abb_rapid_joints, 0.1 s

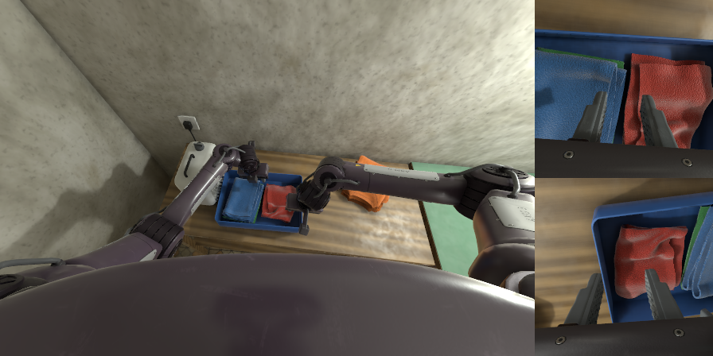R joints 56 41 -94 108 -61 -39 152, 383 -110 171, 18 7 -98, 10 99 9, 42. L joints 27 6 -31 62 -48 -61 -111, 537 36 118, 16 -15 -98, -13 -98 13, 34. Torso joints 920. Base. Head 0 60. Camera 123 -1 854, 50 0 -87, 0 -100 0
T_ROB_R: MoveAbsJ [56.4,41.2,-93.6,107.8,-60.8,-38.8,152.1], vmax, fine, tool0;
T_ROB_R: g_MoveTo 42.5;
T_ROB_L: MoveAbsJ [26.9,6.0,-31.4,61.7,-48.4,-60.5,-111.2], vmax, fine, tool0;
T_ROB_L: g_MoveTo 34.1;
Set_torso [920.0];
Set_base [0.0,0.0,0.0];
Set_head [-0.1,60.1];

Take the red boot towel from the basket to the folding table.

T_ROB_R: MoveAbsJ [56.3,41.1,-93.7,107.7,-60.6,-38.8,151.9], vmax, fine, tool0;
T_ROB_L: MoveAbsJ [27.6,3.9,-33.6,58.7,-44.0,-59.6,-113.5], vmax, fine, tool0;
Set_head [0.0,60.0];
